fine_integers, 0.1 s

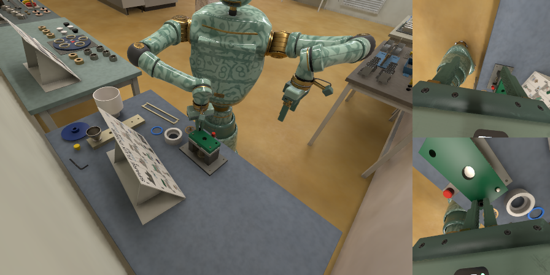R 427 -40 141, 0 1 -100, 51 -86 -1, 11. L 435 300 328, 0 0 -100, 86 -51 0, 81. Base. Camera 1089 104 792, -68 -11 -73, -23 97 7
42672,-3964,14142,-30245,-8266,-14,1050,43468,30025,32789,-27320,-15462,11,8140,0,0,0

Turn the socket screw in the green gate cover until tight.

42605,-4030,14100,-31411,-499,-8,0,43466,29979,32771,-27318,-15461,7,8140,-3,3,1
